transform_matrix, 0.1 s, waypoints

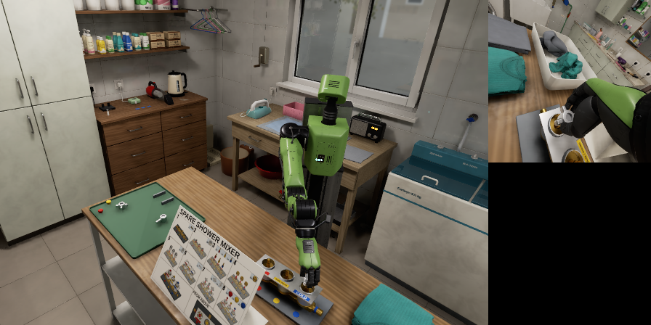R 724 -52 967, -1 3 -100, 98 20 -1, 27, tips 15 26 124, 24 68 125, 6 68 125, -10 43 56. Base. Camera 1490 -161 1775, -87 -14 -47, -18 98 3
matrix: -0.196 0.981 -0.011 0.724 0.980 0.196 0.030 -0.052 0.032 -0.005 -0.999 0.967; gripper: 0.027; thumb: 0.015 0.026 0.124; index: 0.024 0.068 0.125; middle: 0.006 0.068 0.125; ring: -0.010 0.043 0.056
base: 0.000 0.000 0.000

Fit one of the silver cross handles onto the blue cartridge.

matrix: -0.193 0.981 -0.011 0.724 0.981 0.193 0.026 -0.052 0.028 -0.005 -1.000 0.955; gripper: 0.013; thumb: 0.017 0.046 0.118; index: 0.023 0.060 0.123; middle: 0.006 0.059 0.121
